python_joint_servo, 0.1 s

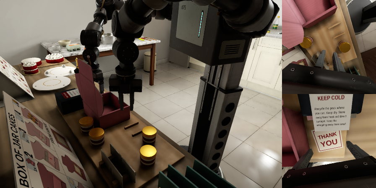R joints 94 21 -127 88 -55 5 -51, 551 -218 72, 0 0 -100, 47 -88 0, 110. L joints 110 19 -127 113 -56 7 -112, 476 171 176, 0 0 -100, -93 37 0, 24. Torso joints 776. Base. Camera 626 727 528, -31 -83 -46, -94 34 1
right.servo_j([1.639, 0.370, -2.209, 1.536, -0.963, 0.084, -0.889])
right.gripper.move(0.110)
left.servo_j([1.921, 0.335, -2.215, 1.971, -0.969, 0.118, -1.962])
left.gripper.move(0.024)
torso.move(0.776)
base.move(0.000, 0.000, 0.000)

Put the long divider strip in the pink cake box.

right.servo_j([1.637, 0.370, -2.209, 1.535, -0.962, 0.082, -0.888])
left.servo_j([1.821, 0.457, -2.196, 1.873, -1.021, 0.071, -1.828])
torso.move(0.777)
